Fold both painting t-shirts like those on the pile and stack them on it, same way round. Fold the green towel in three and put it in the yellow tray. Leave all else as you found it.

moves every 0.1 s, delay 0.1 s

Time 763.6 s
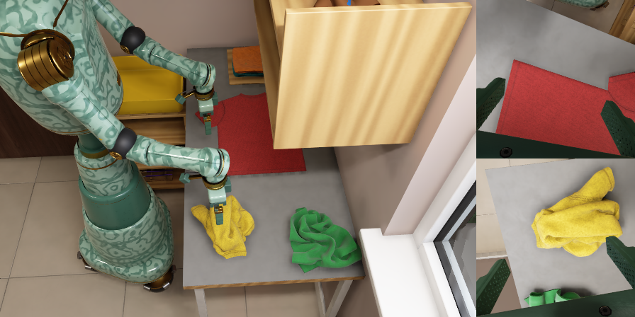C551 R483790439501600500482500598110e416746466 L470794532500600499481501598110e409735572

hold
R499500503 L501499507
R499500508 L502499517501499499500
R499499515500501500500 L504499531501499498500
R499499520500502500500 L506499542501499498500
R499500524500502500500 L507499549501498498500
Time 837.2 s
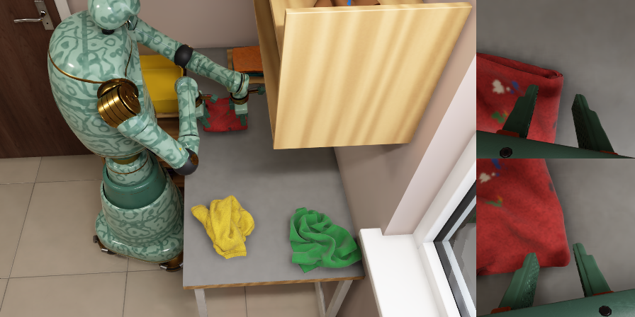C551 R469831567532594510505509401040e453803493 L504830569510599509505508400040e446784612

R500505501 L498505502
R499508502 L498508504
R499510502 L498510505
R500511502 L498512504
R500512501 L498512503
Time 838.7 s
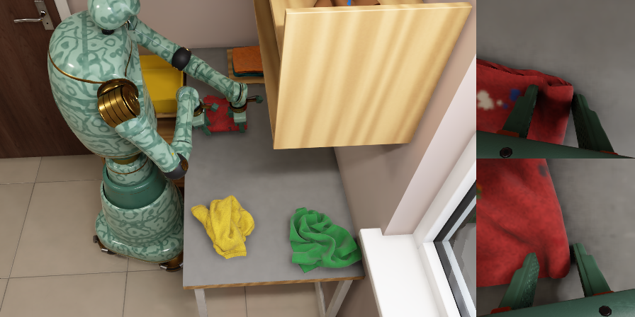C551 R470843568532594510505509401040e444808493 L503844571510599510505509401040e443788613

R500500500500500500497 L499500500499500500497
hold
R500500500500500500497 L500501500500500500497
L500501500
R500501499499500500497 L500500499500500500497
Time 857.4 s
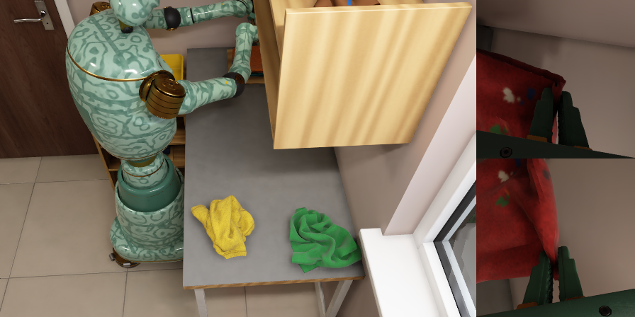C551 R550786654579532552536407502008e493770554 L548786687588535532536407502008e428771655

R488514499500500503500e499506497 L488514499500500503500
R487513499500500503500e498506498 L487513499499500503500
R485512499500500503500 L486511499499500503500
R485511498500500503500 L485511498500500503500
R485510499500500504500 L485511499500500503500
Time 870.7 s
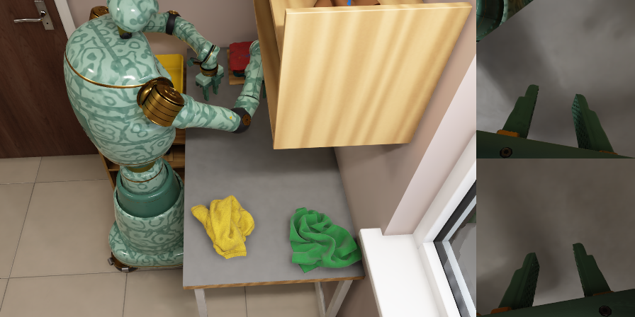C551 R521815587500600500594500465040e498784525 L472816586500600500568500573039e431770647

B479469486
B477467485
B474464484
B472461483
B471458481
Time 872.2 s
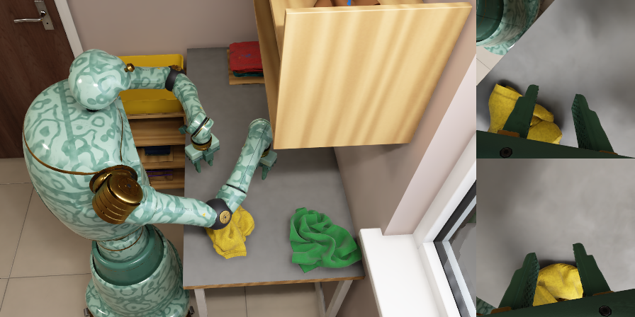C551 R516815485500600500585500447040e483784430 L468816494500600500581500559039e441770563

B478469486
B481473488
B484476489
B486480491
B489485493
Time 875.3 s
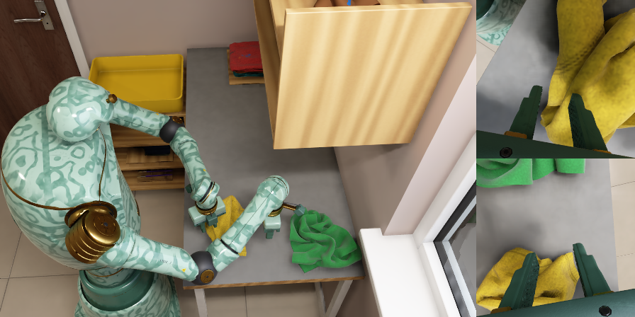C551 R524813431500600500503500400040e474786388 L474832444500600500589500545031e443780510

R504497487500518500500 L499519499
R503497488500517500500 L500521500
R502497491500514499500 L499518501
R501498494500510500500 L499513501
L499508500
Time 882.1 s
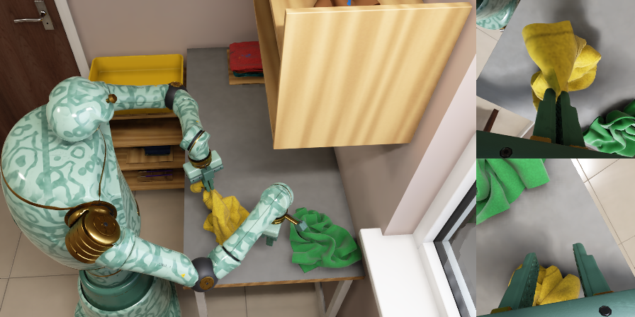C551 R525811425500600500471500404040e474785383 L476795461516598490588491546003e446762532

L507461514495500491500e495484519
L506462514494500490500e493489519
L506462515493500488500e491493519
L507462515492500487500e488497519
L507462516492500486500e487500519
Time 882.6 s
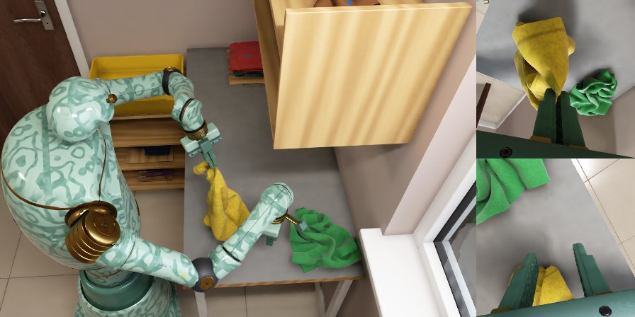C551 R525811425500600500471500404040e474785382 L480774469533592479586480547003e443754542

L506463517492500486500e486502518
L505465518492500487500e485505518
L505464520492500487500e485506516
L504465521492500486500
L504466520492500487500
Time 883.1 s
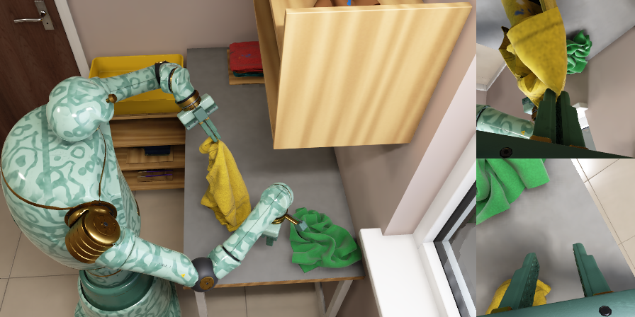C551 R525811425500600500471500404040e474785383 L483754479554577466579467551003e435755551

L503472517493500489500
L502480512495500492500
L501490506498499495500
hold
L500499500
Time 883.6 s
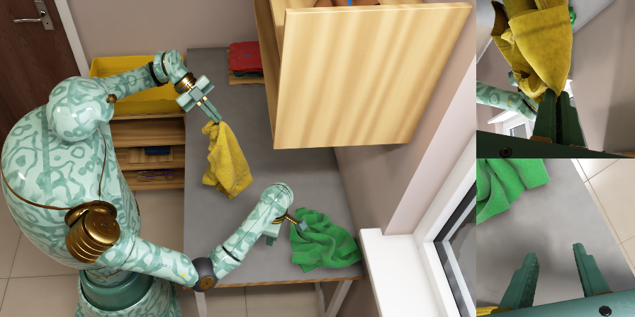C551 R525811425500600500471500404040e474785382 L485744486565564459573460555003e429758557

hold
hold
hold
hold
hold
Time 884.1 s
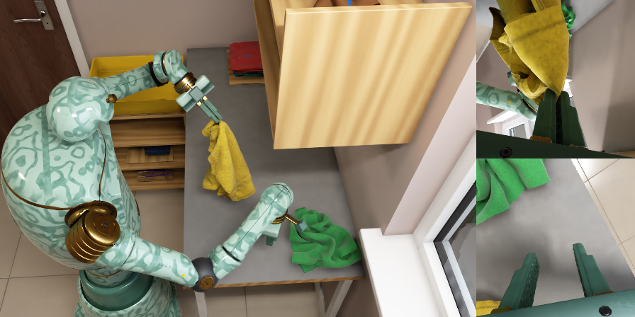C551 R525811425500600500471500404040e474785383 L485743486565564460573460555003e429758557

hold
hold
hold
hold
hold
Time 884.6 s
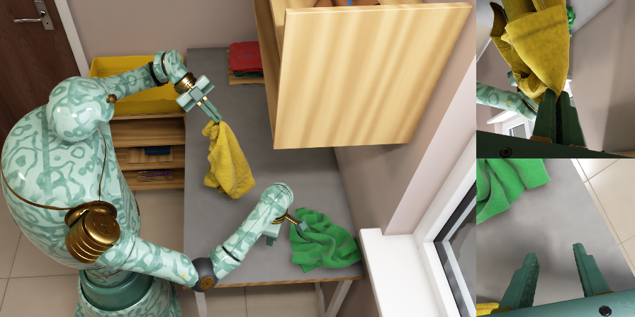C551 R525811425500600500471500404040e474785382 L485743486565564460573460555003e429758557

hold
hold
hold
hold
hold
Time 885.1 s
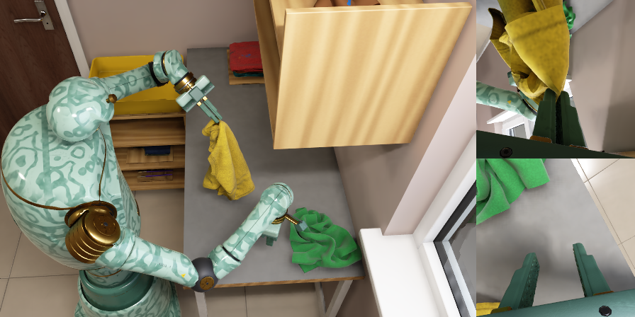C551 R525811425500600500471500404040e474785382 L485743486565564460573460555003e429758557

hold
hold
hold
hold
L499506505500501502500
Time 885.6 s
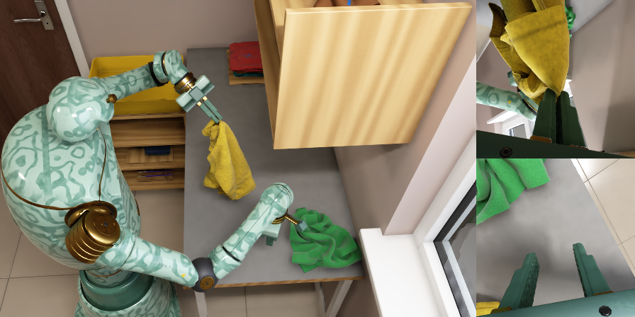C551 R525811425500600500471500404040e474785383 L485743486565564460573460555003e429758557

L499514511500501504500
L499522517500501505500e485517506
L498528522501501507500e481519507
L498531524501501508500e479517508
L498531525501501508500e479515508
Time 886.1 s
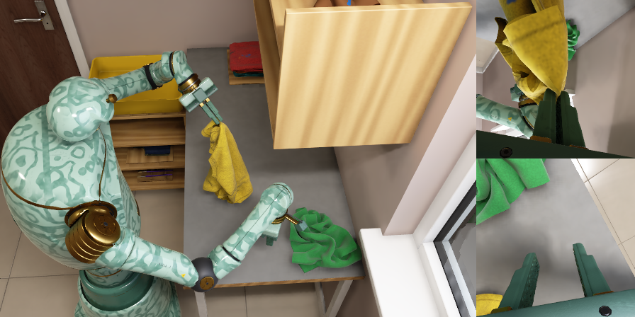C551 R526811425500600500471500404040e474785383 L485754494558570459578467553003e423764559

L499531525501501508500e480513507
L499531524501502508500e482511505
L498532524502502508500e483510504
L498531524502501508500e485509503
L499531524502501507500
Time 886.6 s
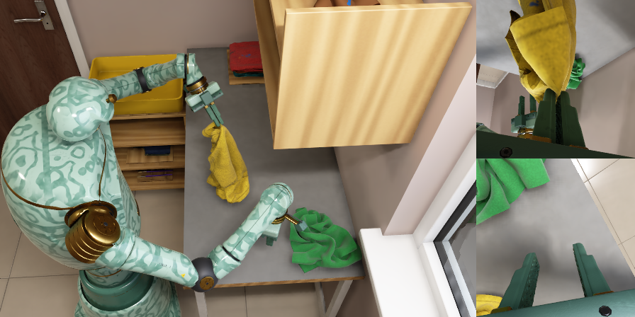C551 R525811425500600500471500404040e474785383 L484771507546579459584478550003e413771563

L499531523503501507500
L499532524503500507500
L499532524503500507500
L499532524502501507500
L499531523502501508500e496507498
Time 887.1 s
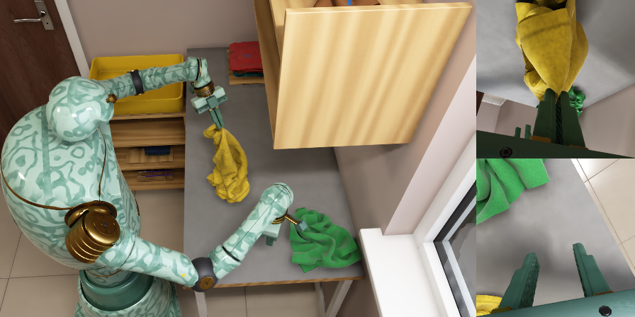C551 R525811425500600500471500404040e474785383 L484789520534586462587487548003e406775564

L499532523503501508500
L499532523503501507500
L499532523504501506500
L499532522504500505500
L499532522504500504500
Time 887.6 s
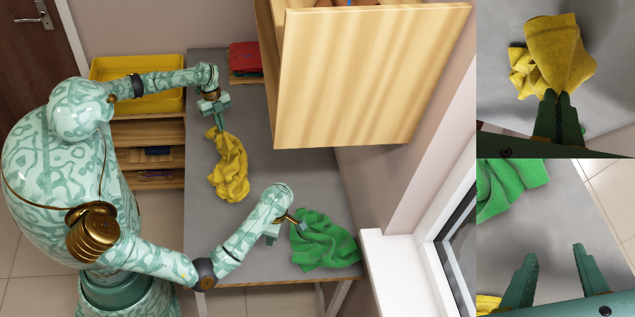C551 R525811425500600500471500404040e474785382 L484806532522591465589496546003e404778563

L499533522504500504500
L499533522505500504500e501510492
L499533521505500504500e503510491
L499533521504500504500e504508491
L499531520504500504500e505506492
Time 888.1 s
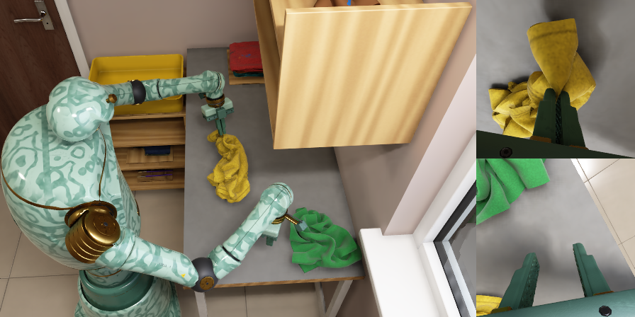C551 R525811425500600500471500404040e474785382 L484824544514595472589500545003e404783559

L499526516504500503500
L499518511503500502500
L500509506502500501500
hold
hold
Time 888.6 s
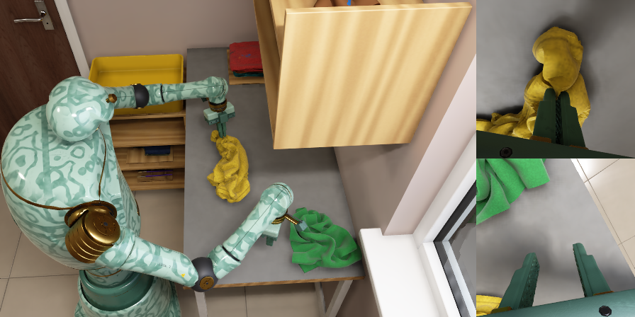C551 R525811425500600500471500404040e474785383 L484835551510597476589502545003e406785556

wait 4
L499500501
L499499505500501500500
L499499511501502500500
L499499519502503500500
L498499524503503501500
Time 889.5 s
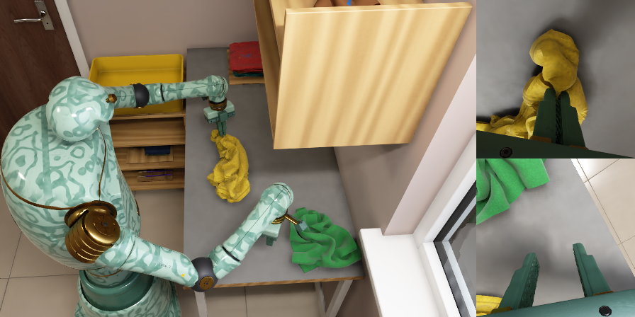C551 R525811425500600500471500404040e474785383 L484835553510597477590501544003e407784556

L498499527504504501500
L498500526504504500500
L498501526503504500500
L497502526504504501500
L498503526504504501500
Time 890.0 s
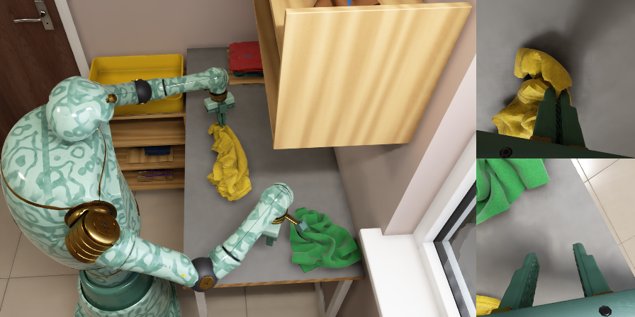C551 R525811425500600500471500404040e474785383 L483835567508598481593500537003e409781558

L498504525504504501500
L499503520503503500500
L498503515503503500500
L499501508
hold
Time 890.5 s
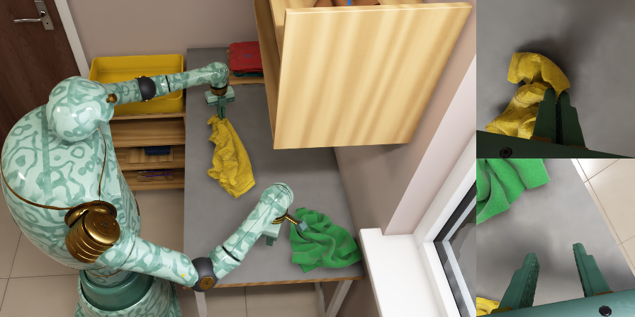C551 R525811425500600500471500404040e474785383 L483837579505599486595499531003e413778558

hold
hold
hold
L499499500500500500537
hold
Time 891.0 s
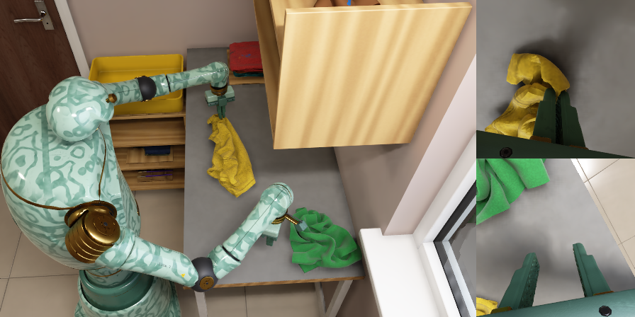C551 R525811425500600500471500404040e474785383 L483837579505599487595499531006e413778558

hold
L500500500
hold
hold
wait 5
L500494501501501500500
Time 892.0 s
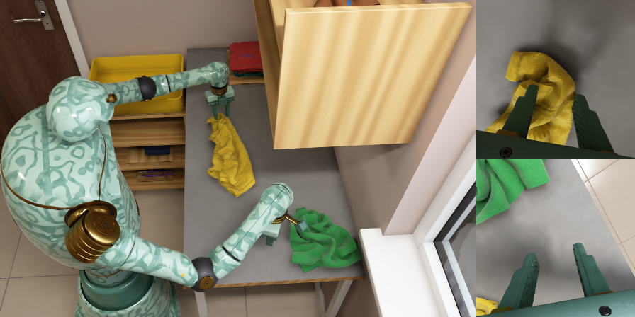C551 R525811425500600500471500404040e474785383 L483837579505599487595499531040e413778558

L500487502502502501500
L499479502503503501500
L497474502504504501500
L496472502505506501500
L496472501505506502500
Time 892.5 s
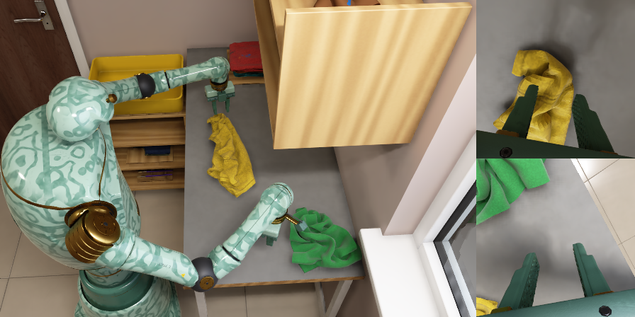C551 R525811425500600500471500404040e474785383 L482829580504600491596499526040e412776560

L495472500504506502500
L494473500503506502500
L494478499503505502500
L495485499502504501500
L497492499
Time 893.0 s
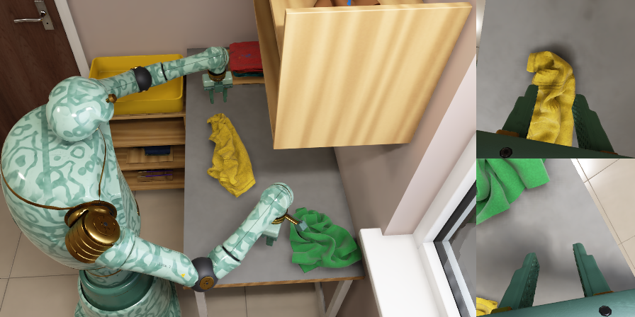C551 R525811425500600500471500404040e474785383 L480815580501600499599500516040e410771564

hold
hold
hold
R497500503500497500500 L499500497
R494500508500492500500 L497500493
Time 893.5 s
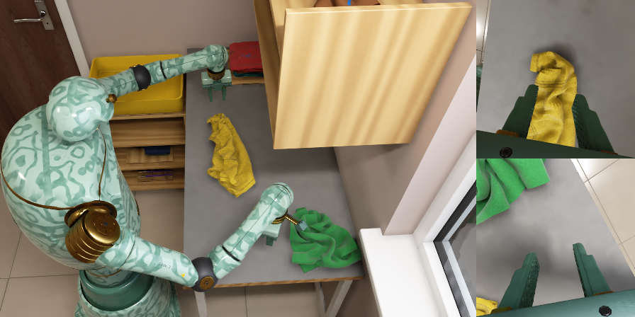C551 R525811425500600500471500404040e474785383 L479814580500600500599500514040e409771565

R490501513500487500500 L495501490500499500500
R488500516500484500500 L494501488
R487501518500482500500 L493501487500499500500
R487501517500482500500 L493501487500498500500
R486501518500482500500 L494501487
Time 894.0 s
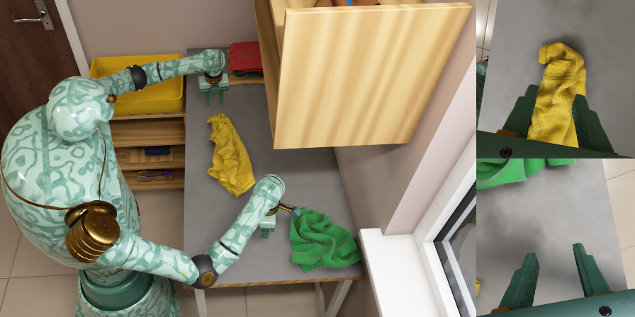C551 R520812433500600500498500400040e474785385 L476814574500600500599500515040e405772566

R486500518501482500500 L494501486500499500500
R487501517501482500500 L493501486
R487501517500483500500 L493501487500499500500
R486501518500482500500 L494501487499498500500e495504500
R487501518500482500500 L494501487
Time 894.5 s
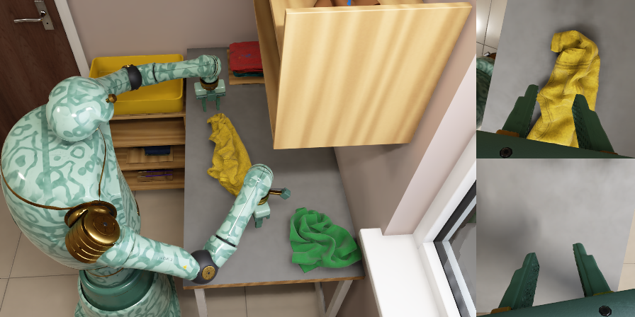C551 R513812443500600500531500405040e474786388 L473815567501600501598499518040e401772567

R487501517501482500500 L494501486500499501500
R487500517501482500500 L493501486500499501500
R487501518500482500500 L493501486500498500500
R487501518500483500500 L493501487
R487501518500483501500 L494501487500499500500
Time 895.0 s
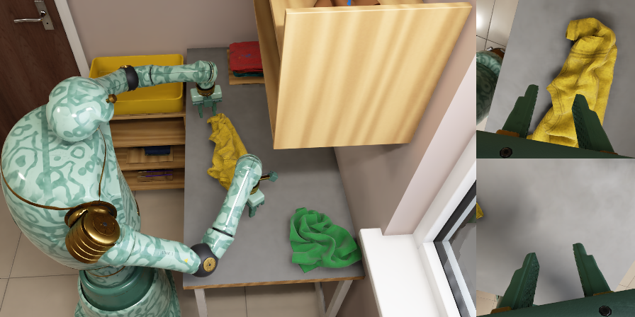C551 R506813452500600500561499421040e473786393 L469816560500600500598500521040e399773568

R487500517500482501500 L494501486
R487501517501482500500 L494501486499499500500
R486501518501482500500 L493501486499498500500
R486501518500482500500 L493501487
R487500518500482500500 L494501487500499500500
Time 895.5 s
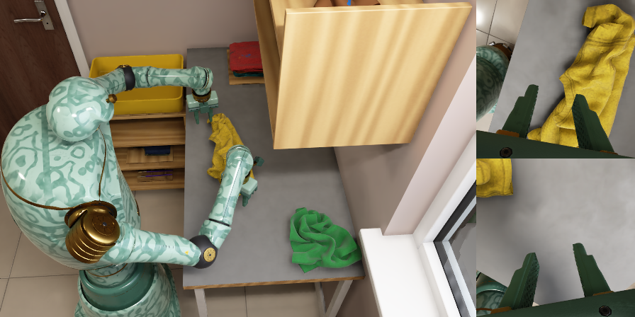C551 R499814462500600500584500446040e473785400 L466817553500600500597500523040e396774568

R487501517500482500500 L494501486500499500500
R487501517501482500500e494502514 L493501486500499500500
R487501517501482500500e492503515 L493501487500499500500
R487501517500483500500e494501515 L493501487500499500500
R487501518500482500500e494500515 L494501486500498500500
